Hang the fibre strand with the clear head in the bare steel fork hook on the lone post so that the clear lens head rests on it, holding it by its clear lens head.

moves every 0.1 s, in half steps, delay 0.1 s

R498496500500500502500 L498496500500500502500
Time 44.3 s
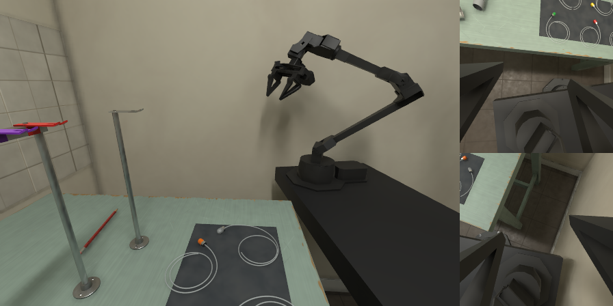C519 R538512433451585483449488585066 L561511188446582517526497596066

R483500490505490505500
R459506472515476508500
R434516449529454512500
R415528424538432515500
R413536410546416516500
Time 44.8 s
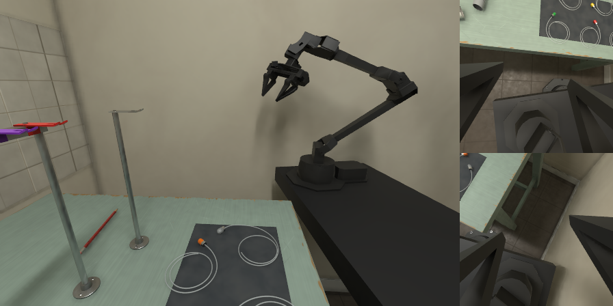C519 R532512429449585484439477576066 L561511188446582517526497596066

R418542401550410519500
R428546400552408519500
R436546401552408519500
R442544404552408517500
R446538404553410515500
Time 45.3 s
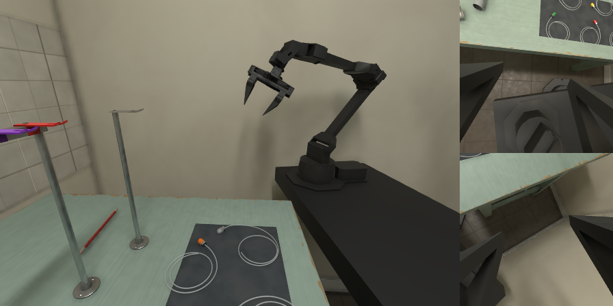C519 R517520411450585482414452516066 L561511187446582517526497596066

R448536404551410513500
R450534405549410510497
R456538407550408506500
R461542410548408502500
R465546411547408498500
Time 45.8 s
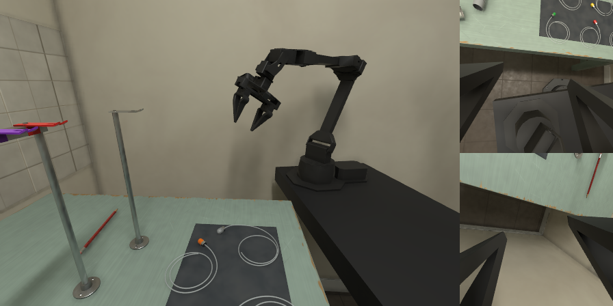C519 R508529394457589484428456446063 L561511187446582517526497596066

R469548409543408494496
R471550410542408489500
R473552412538408487500
R475556412534406486500
R475558414532404484496
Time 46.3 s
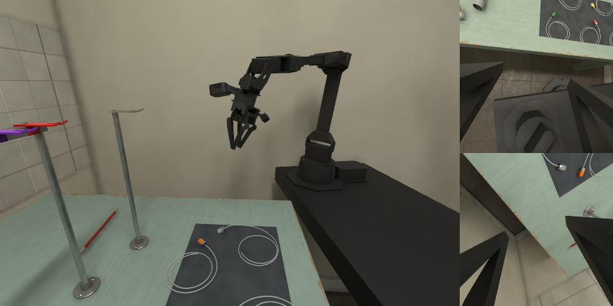C519 R502541378473596489477482404059 L561511187446582517526497596066

R477562412528404484500
R479566413525404481500
R479576413521404481500
R479586413517402480500
R477592416512416483500
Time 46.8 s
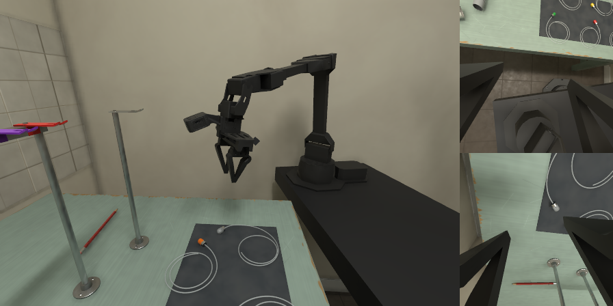C519 R498555362491600496542500409055 L561511187446582517526497596066

R476592424506440489497
R479570443501466494500
R485540464
hold
R494496485496496503500
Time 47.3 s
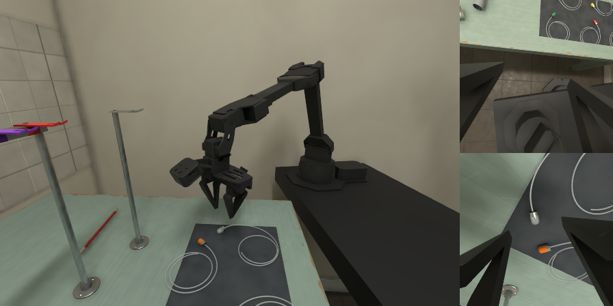C519 R495571352501600499570499429052 L561511187446582517526497596066

hold
R495488489
hold
hold
R485494492497504504474
R475502491497508504500
